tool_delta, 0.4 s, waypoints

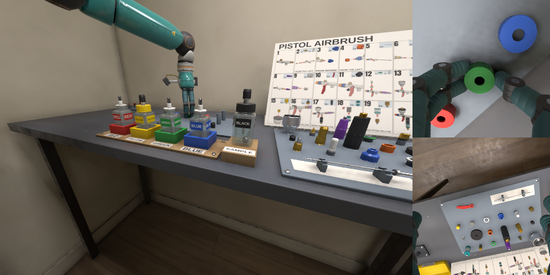R 245 -138 55, 0 100 0, -83 0 56, 126, tips 0 -75 146, 12 74 147, -12 74 147. L -75 98 551, 0 100 0, -27 0 96, 26, tips 0 22 146, 12 -20 147, -12 -22 147. Base. Head 34 20. Camera 122, 0 35 94, 100 0 0

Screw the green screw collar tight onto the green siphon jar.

R500500500 L502493486500500500482t500478490i500517493m500517494 B500500500
